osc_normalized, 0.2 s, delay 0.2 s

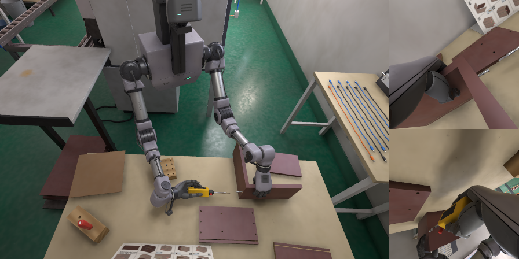R 585 -76 846, 41 91 1, -58 27 -77, 35, tips 15 22 124, 23 72 126, 5 73 125, -13 68 121, -32 66 109. L 690 185 870, 1 -1 -100, -92 40 -1, 11, tips 14 -35 124, 22 -61 125, 5 -61 125, -12 -61 122, -31 -61 109. Base. Camera 891 -276 1855, -55 27 -79, 40 92 3

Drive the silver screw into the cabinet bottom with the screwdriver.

[0.000, 0.000, 0.000, 0.000, 0.000, 0.000, 0.58, 0.000, 0.000, 0.000, 0.000, 0.000, 0.000, 0.000, 0.000, 0.000, 0.000, 0.000, 0.000, 0.000, 0.000, 0.000, -0.013, 0.004, -0.024, -0.036, -0.078, -0.011, 0.99, 0.000, 0.000, 0.000, 0.000, 0.000, 0.000, 0.000, 0.000, 0.000, 0.000, 0.000, 0.000, 0.000, 0.000, 0.000, 0.000, 0.000, 0.000]
